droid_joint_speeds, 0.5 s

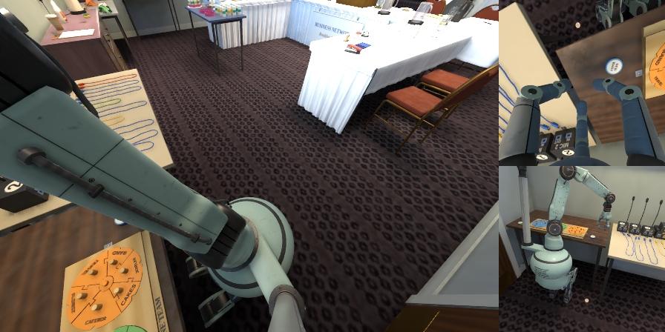R joints 62 5 112 13 59 -108, 200 -350 923, 0 0 -100, 77 64 0, 38, tips 0 -27 147, 24 14 147, -23 14 147. Torso joints 121. Base. Head -120 52. Camera -48 145 1363, -31 -53 -79, -87 50 0

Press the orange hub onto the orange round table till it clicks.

[0.01, 0.00, 0.01, 0.00, 0.00, -0.01, 0.73, 0.000, 0.000, 0.000, 0.000, 0.000, 0.000, 0.000, 0.000, 0.000, 0.000, -0.044, -0.006, 0.000, 0.00, 0.00]
